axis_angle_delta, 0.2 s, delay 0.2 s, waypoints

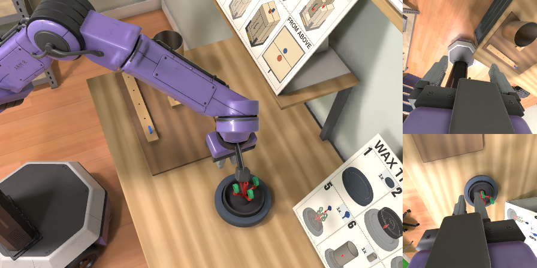R 355 -643 166, 6 13 -99, 92 -40 0, 22. L 461 -51 310, 0 0 -100, 0 -100 0, 94. Base. Camera -31 -946 1010, 39 39 -84, 71 -71 0

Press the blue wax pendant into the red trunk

right position: -0.9 10.9 -3.1; rotation: 0.83 0.56 0.04 0.4; gripper: 2.1
left position: 0.0 0.0 0.0; rotation: -0.56 -0.81 -0.20 0.1
base: 0.1 0.0 0.0
